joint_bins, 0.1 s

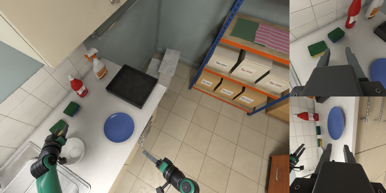R joints -9 -10 84 59 -41 12, 318 -11 1060, 52 66 -54, -34 -43 -84, 30. L joints 32 8 80 14 -39 -9, 439 430 1105, 72 27 -64, 45 -89 12, 39. Torso joints 601. Base. Head 0 63. Camera 263 0 1818, 45 0 -89, 0 -100 0

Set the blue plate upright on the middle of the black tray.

128 128 128 128 128 128 95 128 128 128 128 128 128 124 128 141 109 141 128 128
